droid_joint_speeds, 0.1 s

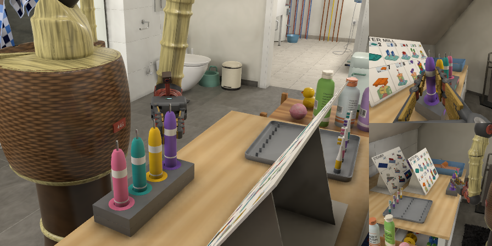R joints -22 25 76 87 -96 91 8, 435 -134 920, 47 -88 0, -88 -47 0, 26. Torso joints 285. Base. Camera 783 -811 1262, -39 84 -39, 91 42 0

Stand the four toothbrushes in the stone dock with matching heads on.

[0.00, 0.13, 0.02, -0.11, 0.00, 0.00, 0.04, 0.88, 0.000, 0.000, 0.000, 0.00]
